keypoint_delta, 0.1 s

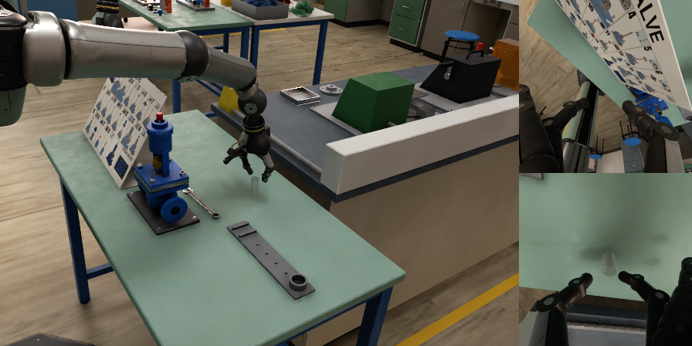R 45 707 1213, 12 99 12, -75 1 66, 38, tips 0 -28 145, 23 103 129, 0 27 146, -23 103 129. L -406 467 1355, -4 97 -25, 98 0 -19, 50, tips 0 34 145, 23 -103 129, 0 -33 147, -23 -103 129. Base. Camera 778, 4 50 86, 100 -7 0

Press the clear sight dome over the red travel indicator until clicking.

R495522504496500503503500497t500500500i500500501m500500501r500499500 L500500501495500500504500498t500500500i500501500m500500500r500500500 B500500500
